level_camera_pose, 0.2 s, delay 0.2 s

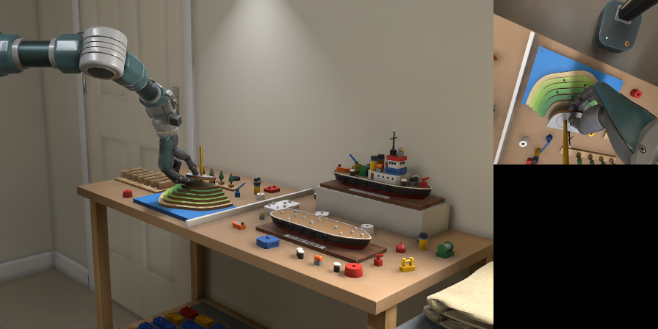R -155 393 1650, 69 64 33, -58 76 -28, 5, tips 14 36 124, 24 55 126, 7 57 126, -10 43 56, -22 42 51. Base. Camera 1279, 0 21 98, 100 0 0
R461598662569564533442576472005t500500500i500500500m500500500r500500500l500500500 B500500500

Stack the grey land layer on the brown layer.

R462600662565569532438572470000t505510497i499493497m499492495r500501499
